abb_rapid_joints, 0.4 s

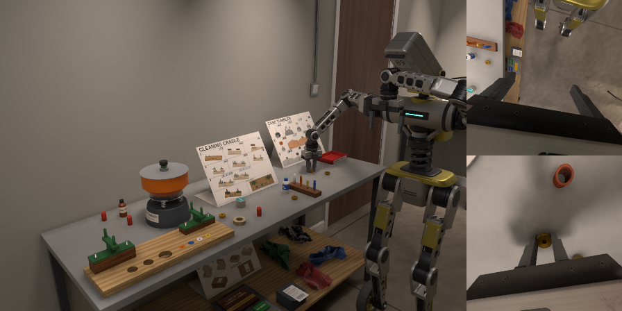R joints 89 129 -131 103 80 -49 -93, 63 -563 16, 0 0 -100, -94 35 0, 27. L joints 116 8 -79 106 -61 96 -79, 276 -38 392, 0 0 -100, 0 100 0, 110. Torso joints 473. Base. Camera 1696 682 773, -61 -73 -31, -76 65 -3
T_ROB_R: MoveAbsJ [88.9,129.2,-131.3,102.7,79.8,-48.9,-92.7], vmax, fine, tool0;
T_ROB_R: g_MoveTo 27.2;
T_ROB_L: MoveAbsJ [116.2,8.4,-79.3,105.6,-60.9,95.8,-78.6], vmax, fine, tool0;
T_ROB_L: g_MoveTo 110.0;
Set_torso [472.8];
Set_base [0.0,0.0,0.0];

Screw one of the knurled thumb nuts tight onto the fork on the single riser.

T_ROB_R: MoveAbsJ [86.0,130.6,-126.3,105.6,80.9,-51.5,-92.5], vmax, fine, tool0;
T_ROB_R: g_MoveTo 17.2;
T_ROB_L: MoveAbsJ [116.2,8.5,-79.3,105.7,-60.9,95.8,-78.7], vmax, fine, tool0;
Set_base [0.2,0.0,0.0];
